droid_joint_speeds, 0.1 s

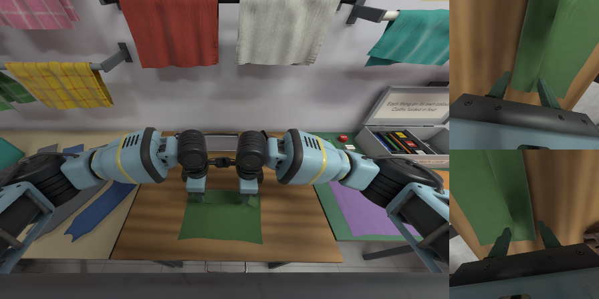R joints 94 24 -81 108 70 -96 -7, 431 -67 832, -1 -1 -100, 100 -3 -1, 56. L joints 96 27 -82 108 72 -94 -11, 436 77 832, -1 0 -100, -100 2 1, 56. Torso joints 406. Base. Head 0 48. Camera 193 0 1309, 67 0 -74, 0 -100 0

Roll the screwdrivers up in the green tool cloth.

[-0.05, 0.00, -0.03, -0.01, -0.06, 0.04, 0.00, 0.42, -0.06, 0.01, -0.04, 0.02, -0.07, 0.04, 0.02, 0.42, 0.000, 0.000, 0.000, 0.00, 0.00, 0.00]
